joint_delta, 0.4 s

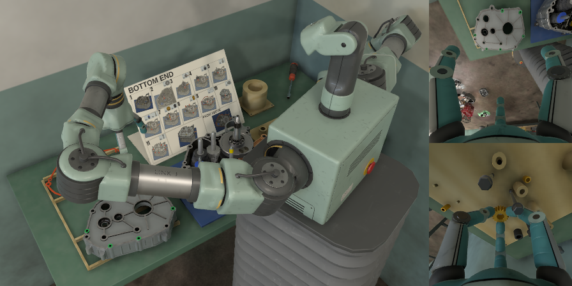R joints 72 83 -124 111 -130 51 -64, 261 -480 39, 0 0 -100, 1 -100 0, 24, tips 0 -20 146, 17 10 146, -18 10 146. L joints 110 50 -96 107 -115 117 -72, 466 259 402, 0 0 -100, 0 -100 0, 142, tips 0 82 147, 71 -41 147, -71 -41 147. Torso joints 466. Base. Camera -295 785 1295, 46 -54 -70, -76 -65 0

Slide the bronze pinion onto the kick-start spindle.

R579557572603498686416485t500509496i486492493m513493494 L500500500499500500499500 B500500500
